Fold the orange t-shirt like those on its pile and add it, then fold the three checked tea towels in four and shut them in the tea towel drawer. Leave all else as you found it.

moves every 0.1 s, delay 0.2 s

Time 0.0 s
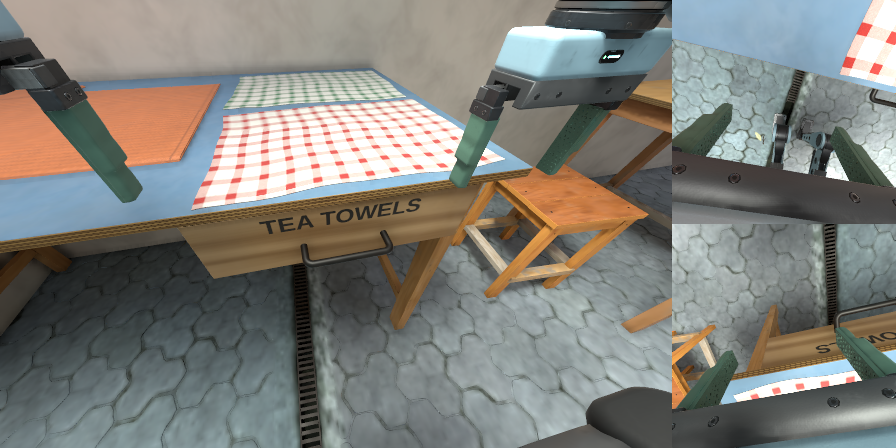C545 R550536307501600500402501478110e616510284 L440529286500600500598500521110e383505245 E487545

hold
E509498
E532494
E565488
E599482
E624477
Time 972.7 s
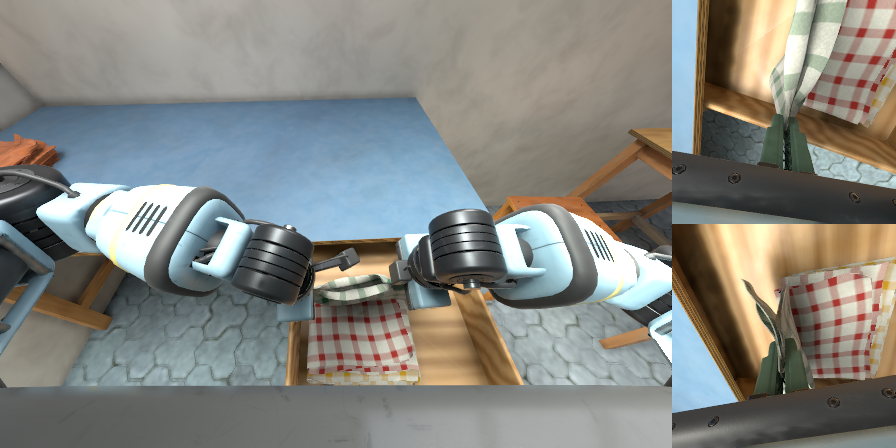C552 R532607296491597523508524403005e611572277 L485607292505597525508524403004e408551295 E500552

R501511484499500500500e499519489 L501510484499500500500
R501512485e500516489 L501512485499500500500
R502513486499500500500e501513489 L501513486499500500500
R502514488499500499500e502511489 L501514488498500500500
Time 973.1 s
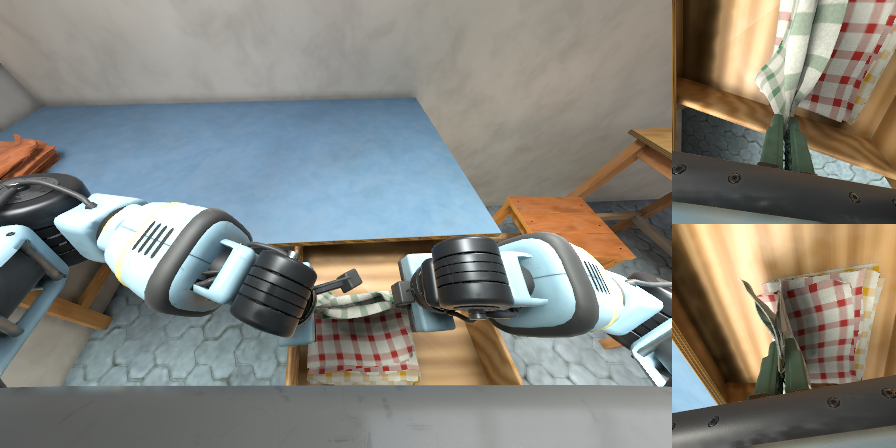C552 R532611289491597521508522403005e610581272 L486611285505597523508522403004e410554295 E500552

R501515489 L501515489
R501515490499500500500 L500515490
R501516490 L500516490499500500500
R501516490 L501516490
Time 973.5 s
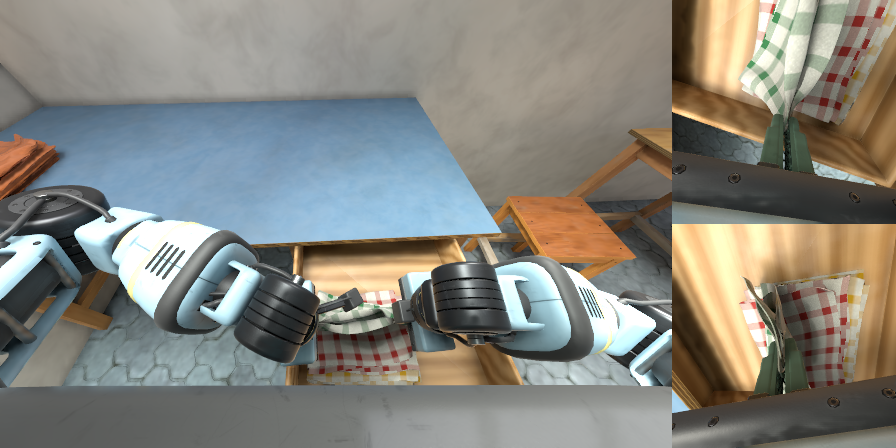C552 R533617283492598520508520402005e610586268 L487617280505598521508520402004e412559295 E500552

R501516490 L501516490
R501516491 L501516491501501500500
R501516491501500500500 L500516491
R501516491 L500516490501500500500
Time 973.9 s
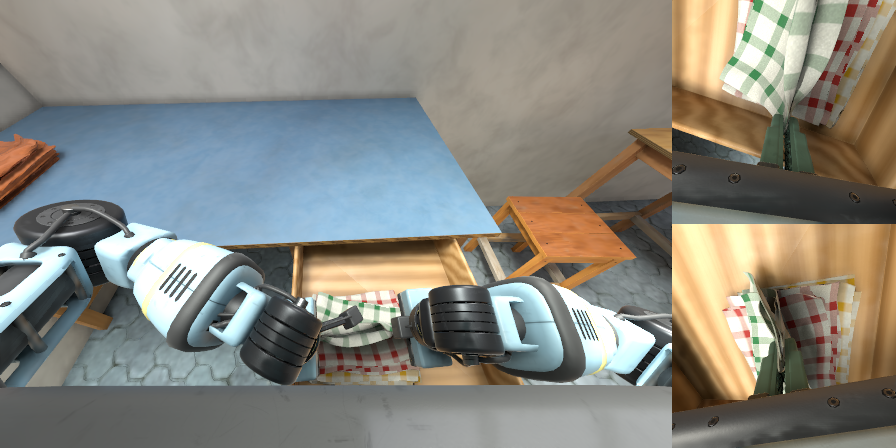C552 R533624279492598519508520402005e612589263 L487623275505598520508519402004e413564293 E500552

R501515490501500500500 L501515490
R501512492 L501512492
R501508495 L500508495
R500504497
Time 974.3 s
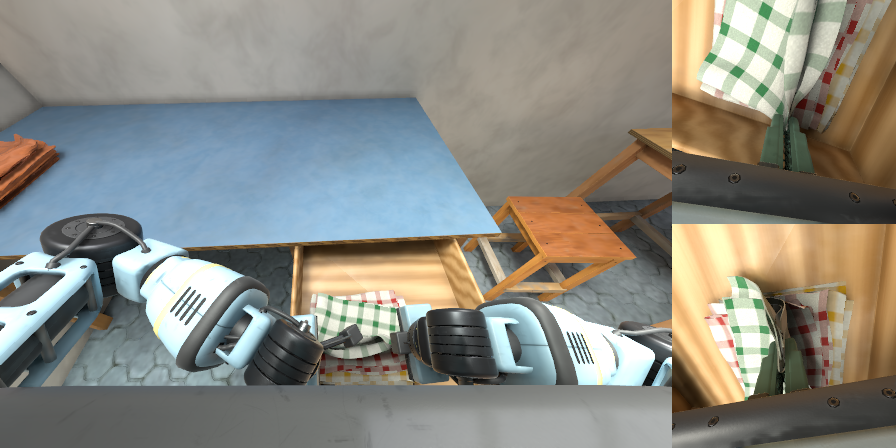C552 R534630275491598520508520402005e613592258 L487630271505598521508521402004e415570292 E500552

R500501499 L500501499
R500500500
hold
hold
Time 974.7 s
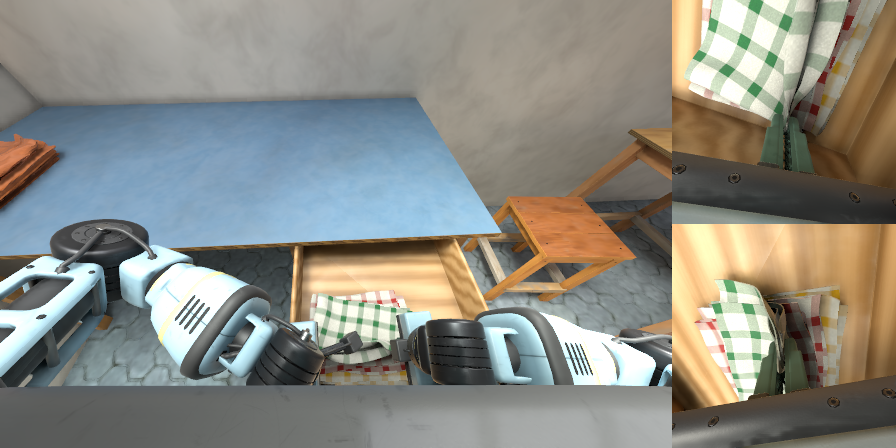C552 R534633273491598520508521403005e614592257 L487632270505598521508521402004e416572291 E500552

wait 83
R500500500500500500511 L500500500500500500512
R500500501500500500517 L500500500500500500518
R500500501499499500500
R500500500498499500507 L500500499498500500510
R500499497495498501500 L500499497496500500500
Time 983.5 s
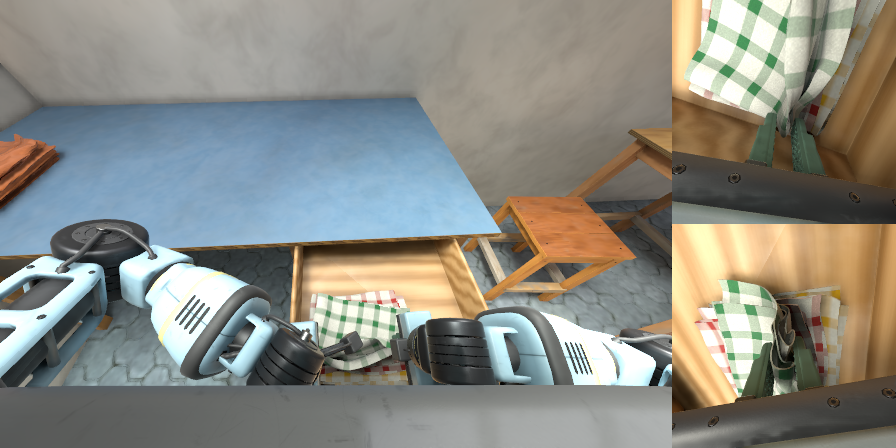C552 R534633274491598520508520402022e614592257 L487632270505598521508521402022e416572291 E500552

R500499493492496501505 L500499494494500500505e498497501
R501499490490495500500 L501499490492500499500e498498500
R501498488489495500500 L501499488491500499500
R501497487489494500500 L501498486491500499500
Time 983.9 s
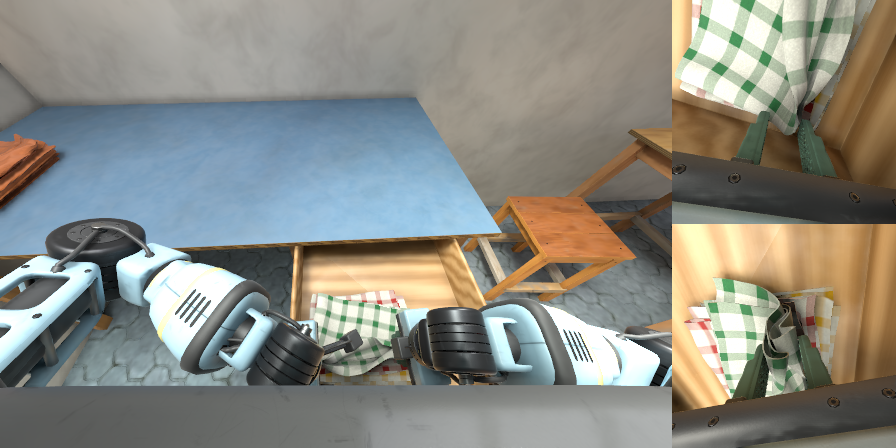C552 R534632272490599511513512401033e614591257 L487632268506599514508514401033e415571292 E500552

R501495487489494500503 L501496487491500499503
R501491489490496500500 L501492489491500499500
R500487492491498499500 L501487492492500500500
R500479496491499499500 L500479496492500500500
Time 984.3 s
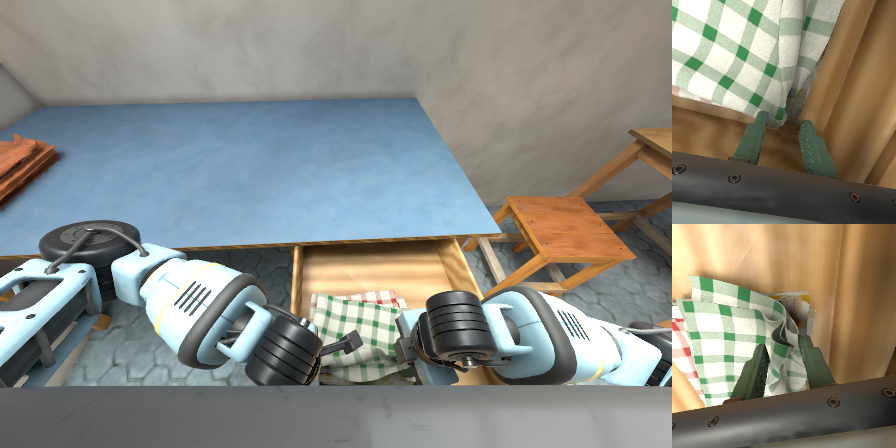C552 R534630266490599493521496402036e614590258 L488631262507600501508500400036e413571291 E500552

R501471499491499498500e494490518 L500471499491500499500
R503463503490500498500e494483523 L497464503490500499500
R505459507489500498504e498470527 L494459506489500499504
R508458510489500497500e505457528 L490458508489500499500
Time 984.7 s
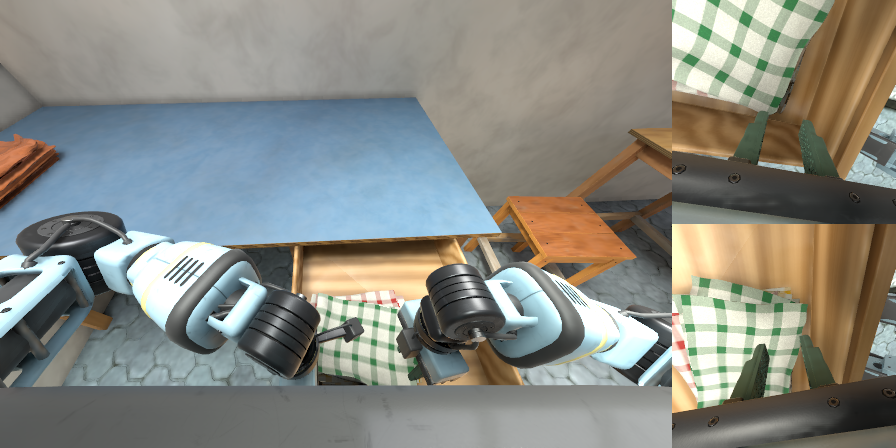C552 R535620265492598481522483404036e612588264 L488620261508599488508488401036e411567292 E500552

R510460511490500497500e508451524 L488460510490500500500
R508469509492500498500e508459516 L490469508492500500500
R506479507494500499500e505471510 L494479506494500500500
R503489504e502485505 L497490503
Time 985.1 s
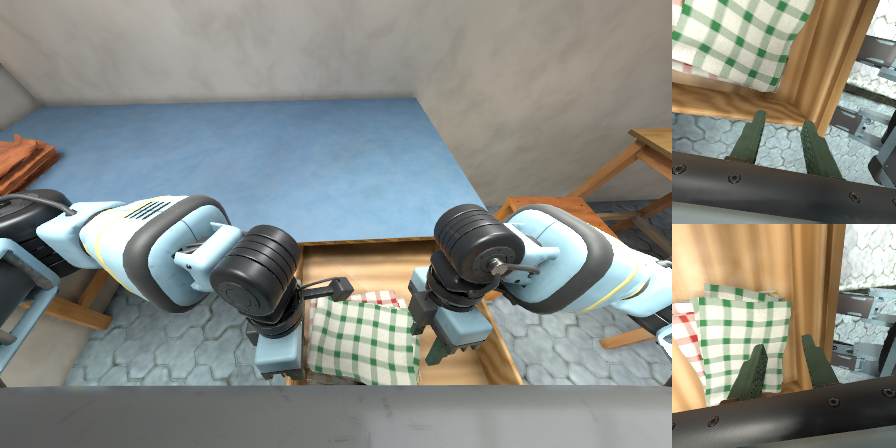C552 R538603269495594466520468407040e614572275 L484603264509596474508473404040e404558292 E500552

hold
hold
hold
hold
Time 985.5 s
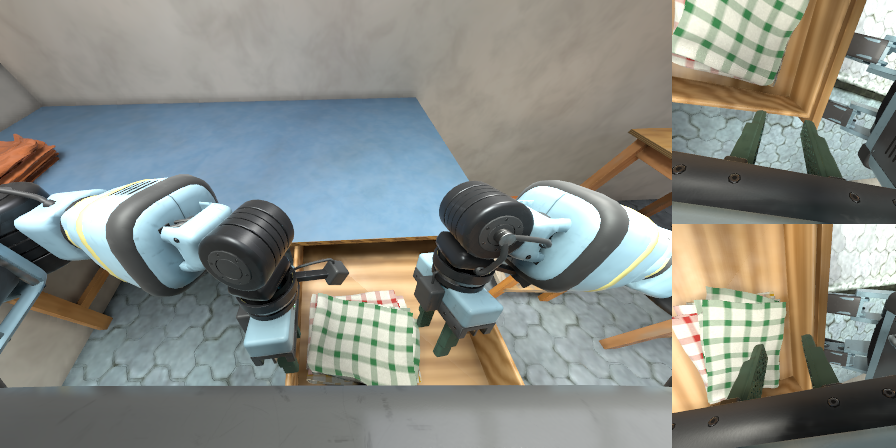C552 R539599270496593463520464409040e615563277 L482599265509595470508469405040e402555292 E500552

hold
R500501500
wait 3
B496498500
B485491502
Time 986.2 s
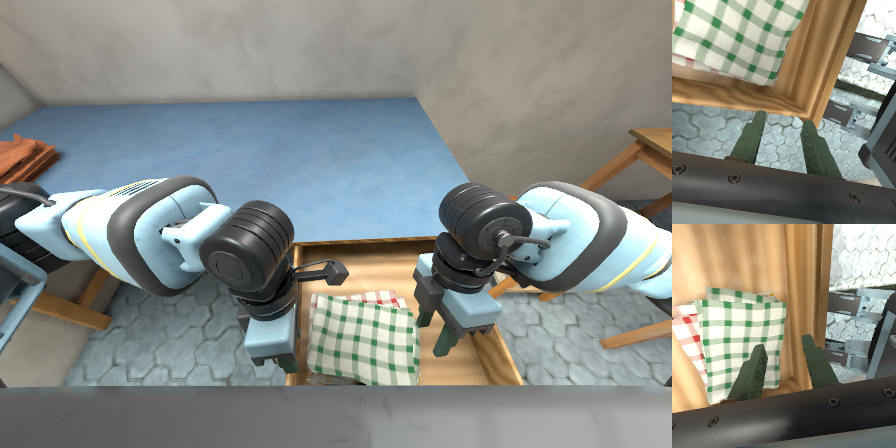C552 R539599270496593463520464409040e615564277 L482599265509595470508469405040e402555292 E500552

B472483504
B461477505
B459476505
B465480505
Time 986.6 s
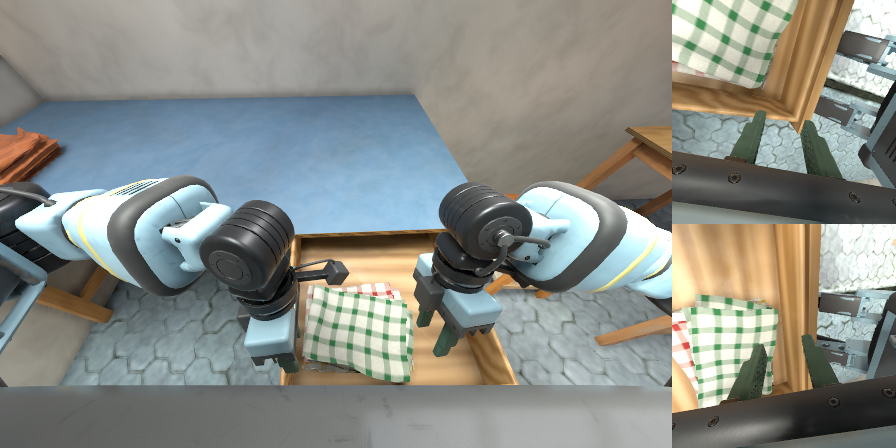C552 R539599270496593462520464409040e614564278 L482599265509595470508469405040e401555293 E500552

B478487503
hold
B500500500
B501501500
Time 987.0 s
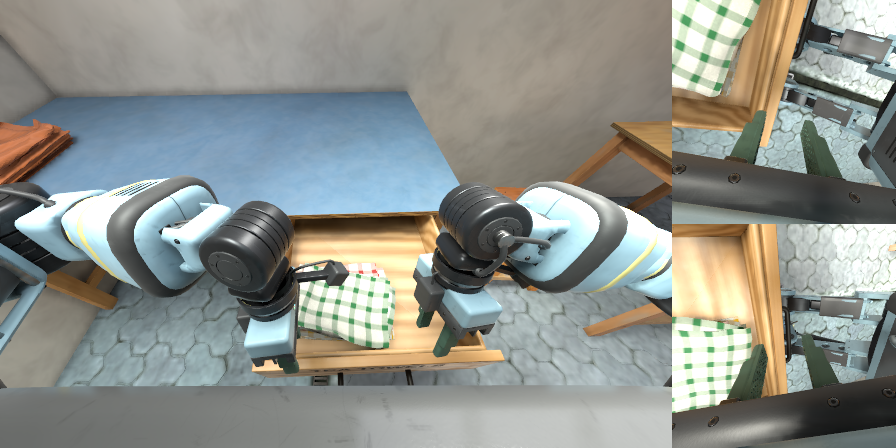C551 R539599271496593463520465409040e614564279 L482599266509595471508470405040e401555293 E500552

B498499500
R501500498 B496498500
B495497501
B495497501
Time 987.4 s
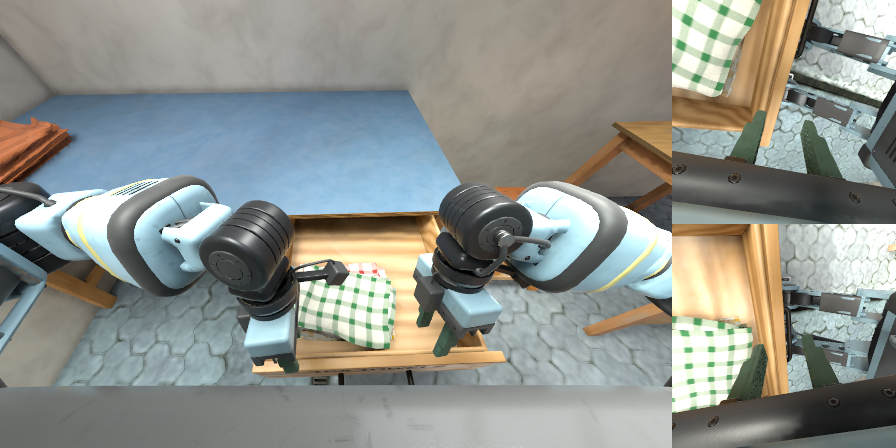C552 R539599270496593463520464409040e615564277 L482599265509595470508469405040e402555292 E500552

B494497501
B493496501
B493496501
B493495501
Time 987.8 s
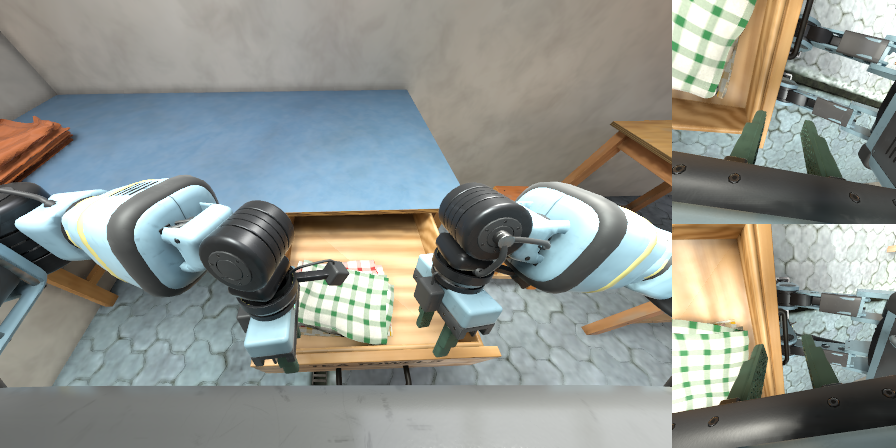C552 R539599270496593463520464409040e615564277 L482599265509595470508469405040e402555292 E500552

B492495501
B491495501
B491495501
B491495501
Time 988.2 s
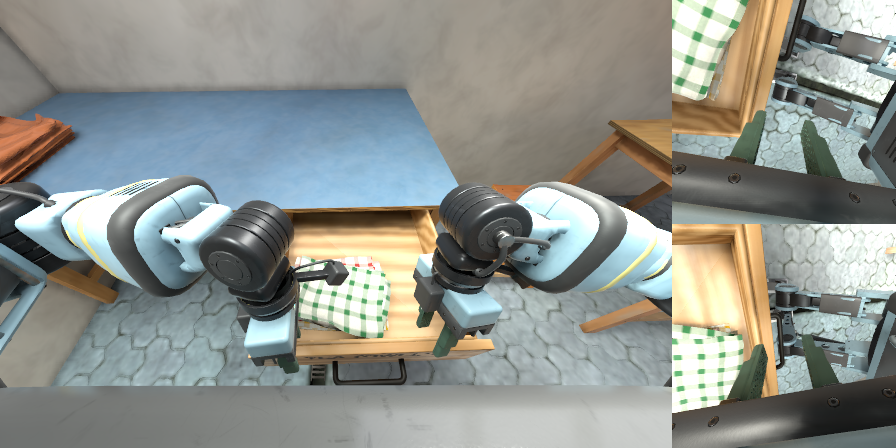C552 R539599270496593463520464409040e615564277 L482599265509595470508469405040e402555292 E500552

B491495501
B490495501
B490494501
B491494502
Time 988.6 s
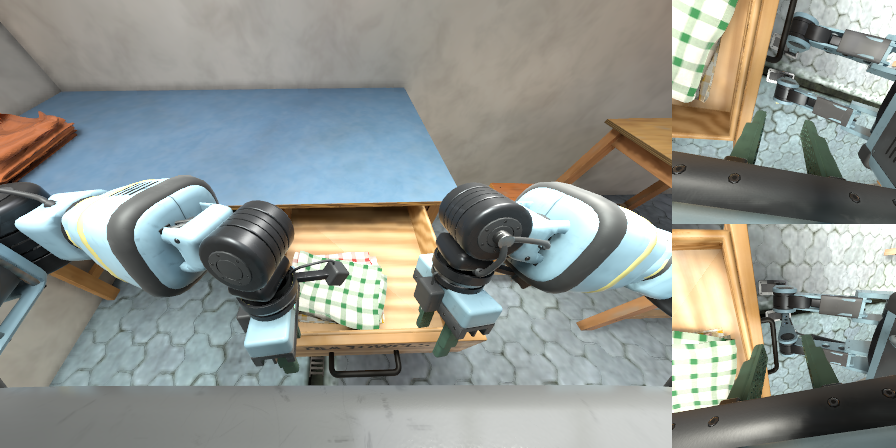C552 R539599270496593463520464409040e615564277 L482599265509595470508469405040e402555292 E500552

B491495502
B491495501
B492495501
B492495501
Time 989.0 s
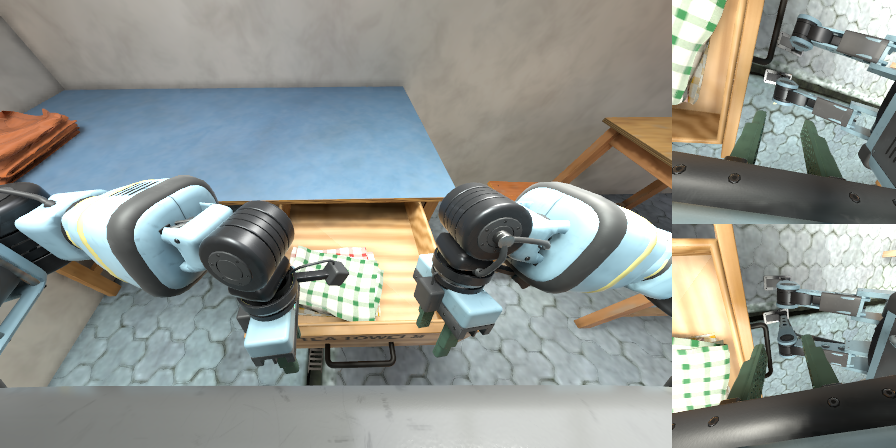C552 R539599270496593463520464409040e615564277 L482599265509595470508469405040e401555292 E500552

B493496501
B493496501
B494497501
B495497500
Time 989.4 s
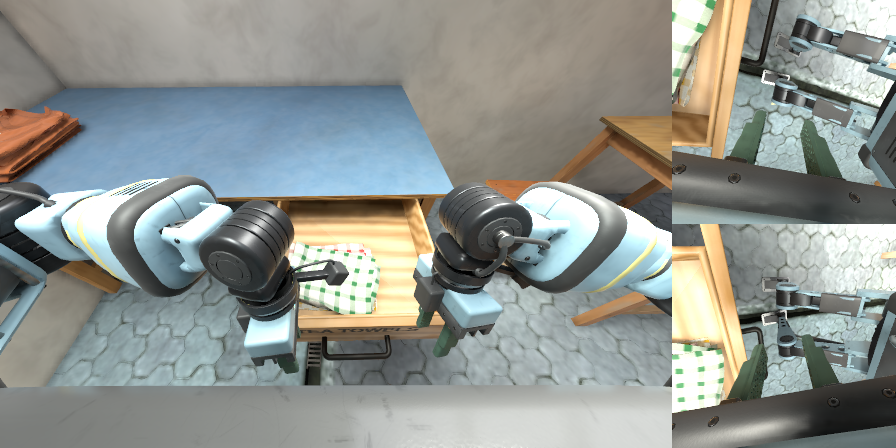C552 R539599270496593463520464409040e615564277 L482599265509595470508470405040e402555292 E500552

B496497500
B496498501
B497499501
B498499500
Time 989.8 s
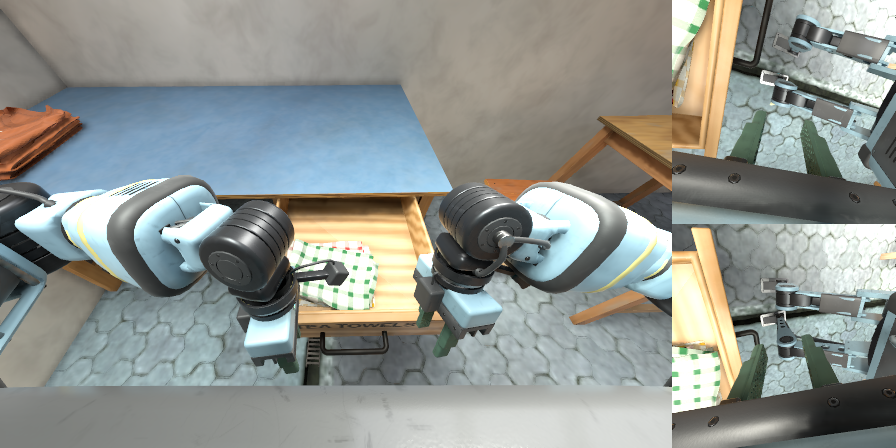C552 R539599270496593463520464409040e615564277 L482599265509595470508469405040e402555292 E500552

hold
hold
hold
B499499500
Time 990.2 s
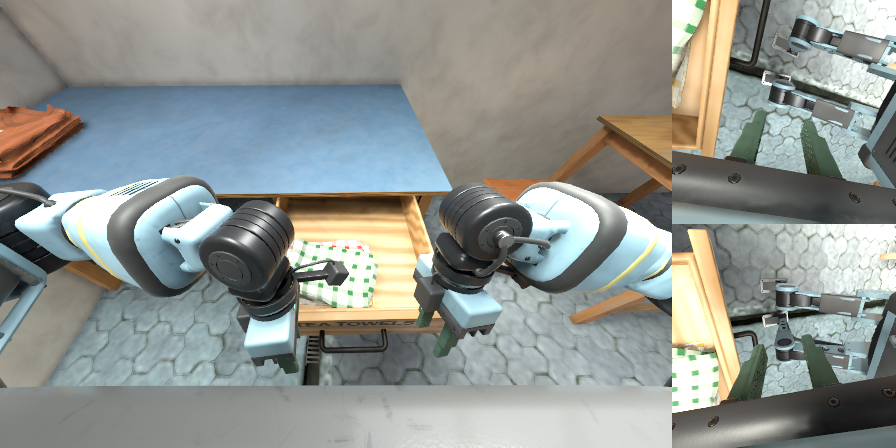C552 R539599270496593463520464409040e615564277 L482599265509595470508470405040e402555292 E500552

B498499500
B498499500
B498499501
B497498501
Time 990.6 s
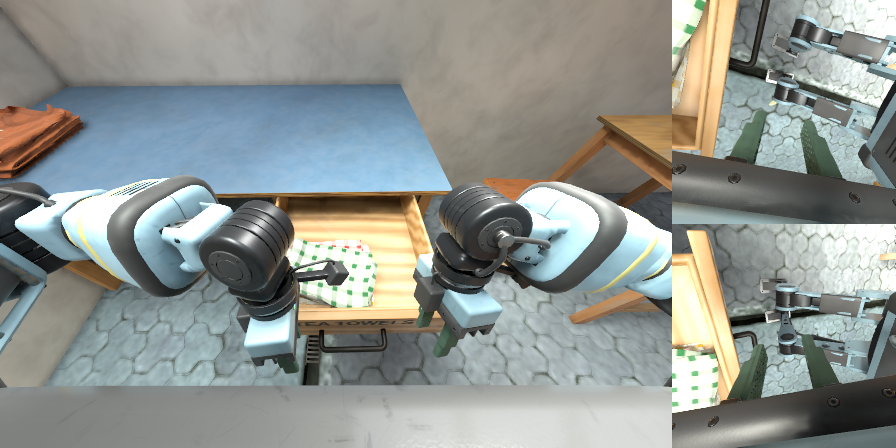C552 R539599270496593463520464409040e615564277 L482599265509595470508469405040e402555292 E500552

B497498500
B496498500
B496498501
B496498501
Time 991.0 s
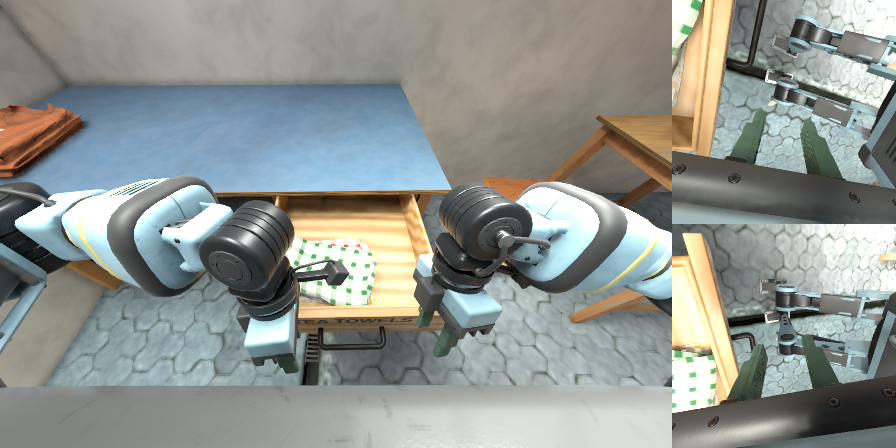C552 R539599270496593463520464409040e615564277 L482599265509595470508470405040e402555292 E500552

B496498500
B496497500
B496497501
B495497501
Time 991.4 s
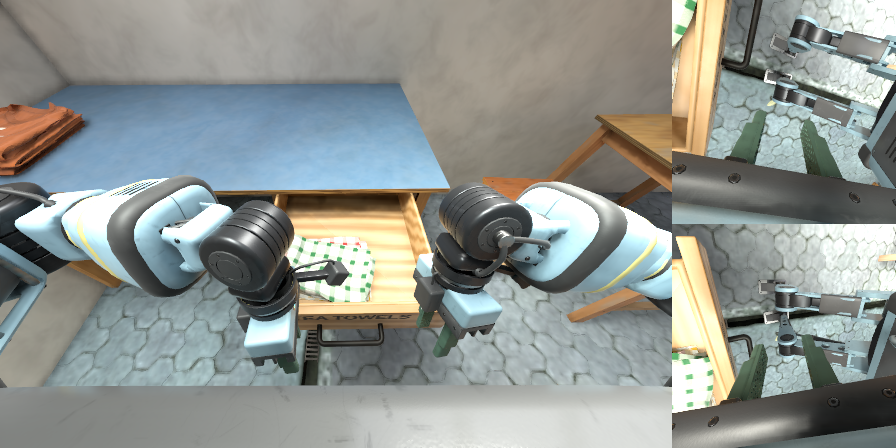C552 R539599270496593463520464409040e615564277 L482599265509595470508469405040e402555292 E500552

B495497501
B495498500
B496498500
B496497501
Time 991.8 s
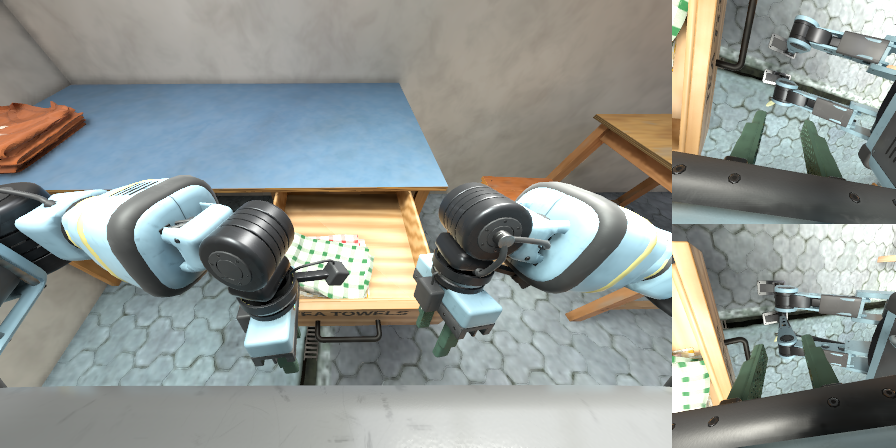C552 R539599270496593463520464409040e615564277 L482599265509595470508470405040e402555292 E500552

B496497501
B495498501
B496498500
B496498500
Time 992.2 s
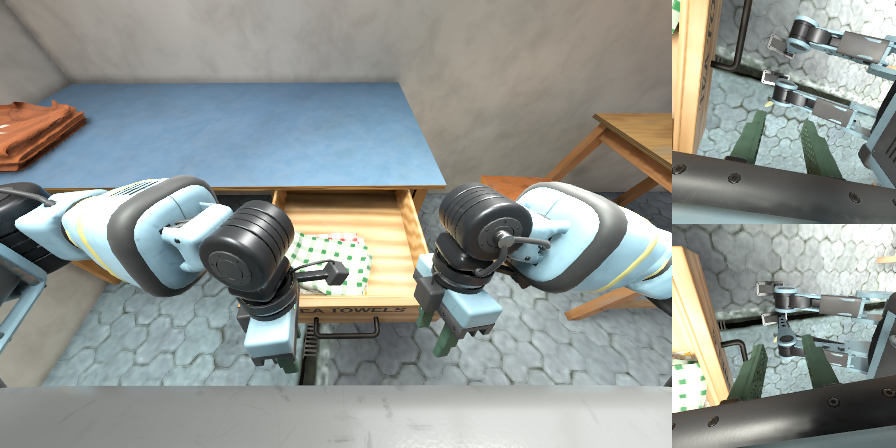C552 R539599270496593463520464409040e615564277 L482599265509595470508469405040e402555292 E500552

B497498500
B497498501
B498498501
B498499500
